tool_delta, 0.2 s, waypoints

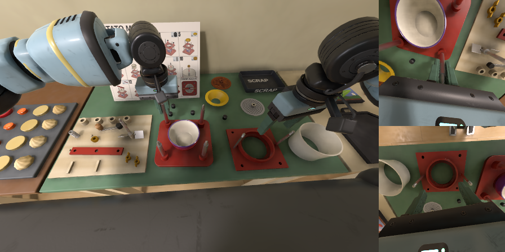R 249 305 200, 0 100 1, -97 0 -24, 78. L -88 337 292, 1 100 0, -100 1 -7, 13. Base. Head -4 56. Camera 452, 0 83 55, 100 0 0

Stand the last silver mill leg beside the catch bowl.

L499500505500500500487 E500499
